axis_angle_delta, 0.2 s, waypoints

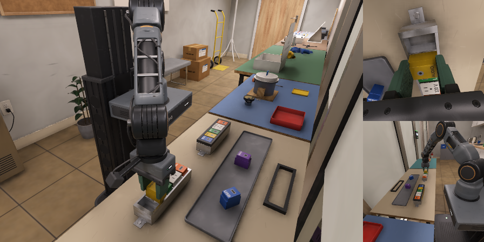R 345 -436 72, 1 0 -100, -99 12 -1, 39. Base. Camera 567 -761 481, -37 79 -49, 90 44 2

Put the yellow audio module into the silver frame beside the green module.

position: 0.0 0.0 -0.5; rotation: -0.92 -0.27 -0.30 0.1; gripper: 3.3
base: 0.0 0.0 0.0
